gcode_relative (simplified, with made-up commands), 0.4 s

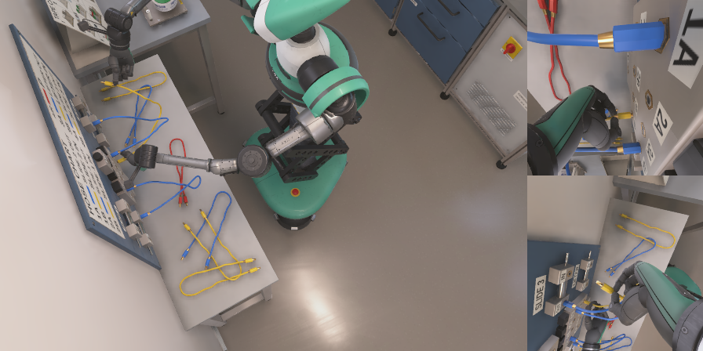R 588 -245 1072, 48 72 -50, 0 -57 -82, 0, tips 16 39 107, 19 55 109, 7 46 63, -11 43 55, -22 42 51. L 673 -85 919, 50 -82 -30, 25 -19 95, 0, tips 16 -38 105, 19 -53 108, 7 -46 63, -10 -43 55, -22 -42 51. Base. Camera 498 672 2209, -15 -33 -93, -88 48 -2

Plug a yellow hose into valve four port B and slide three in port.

T2 G91 G1 X6.5 Y0.6 Z2.2 A0.0 B0.0 C0.0 S0.1
M100 (base) -0.4 0.0 0.0
